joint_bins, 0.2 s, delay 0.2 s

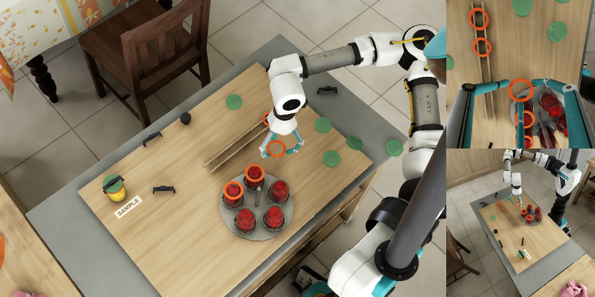R joints 118 47 -110 111 -79 81 91, 476 -147 117, 1 0 -100, -86 52 -1, 58, tips 0 -35 200, 30 18 200, -31 18 199. Torso joints 260. Base. Camera 31 465 1461, 36 -32 -88, -67 -75 0

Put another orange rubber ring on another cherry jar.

130 113 133 143 132 123 152 82 128 128 128 128 128 128 128 128 128 129 128 128 128
